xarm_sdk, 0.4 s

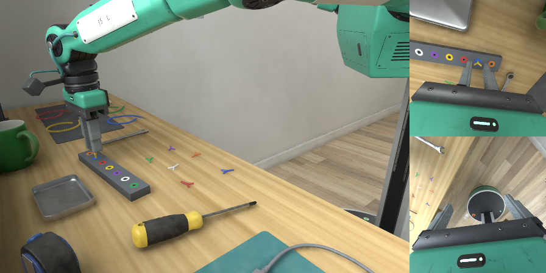R 577 25 309, 0 0 -100, 0 -100 0, 110. L 753 370 49, -1 0 -100, 79 -62 -1, 24. Camera 417 891 286, 16 -91 -37, -99 -16 -4
right.set_servo_cartesian([577.1, 25.4, 309.0, 179.9, 0.1, 0.0])
right.set_gripper_position(850)
left.set_servo_cartesian([752.9, 370.2, 49.2, -179.6, 0.0, 51.9])
left.set_gripper_position(183)

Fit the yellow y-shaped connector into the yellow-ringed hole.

right.set_servo_cartesian([577.0, 25.6, 309.0, 179.9, 0.1, 0.0])
left.set_servo_cartesian([753.1, 370.2, 39.1, -179.6, 0.0, 52.1])
